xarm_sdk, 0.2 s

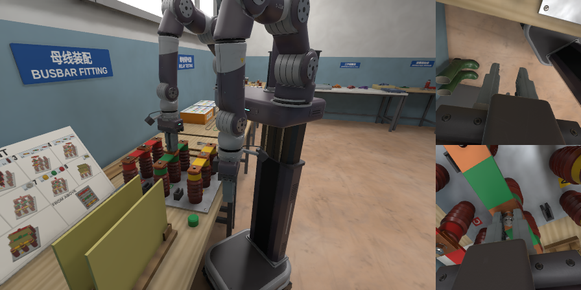R 372 -114 1017, 0 0 -100, -46 89 0, 16. L 324 227 983, 0 0 -100, -70 -72 0, 27. Base. Camera 618 631 1351, -49 -78 -39, -85 53 1
right.set_servo_cartesian([372.3, -113.8, 1017.5, 180.0, -0.1, -152.8])
right.set_gripper_position(144)
left.set_servo_cartesian([324.1, 227.1, 982.8, -179.8, 0.2, -44.2])
left.set_gripper_position(242)
base.move(0.0, 0.0, 0.0)

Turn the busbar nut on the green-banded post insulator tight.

right.set_servo_cartesian([372.4, -113.5, 1016.8, 180.1, -0.2, -152.9])
right.set_gripper_position(81)
left.set_servo_cartesian([324.1, 226.9, 982.8, -179.8, 0.2, -44.2])
